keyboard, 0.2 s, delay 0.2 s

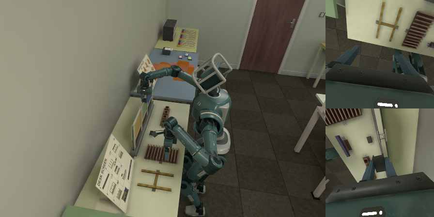R -93 1023 1525, 0 100 0, -99 0 16, 28. L 81 990 953, 0 100 0, 16 0 99, 110. Base. Camera 1342, 3 58 81, 100 -5 0

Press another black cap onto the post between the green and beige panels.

R> a9 f6 s16 x28
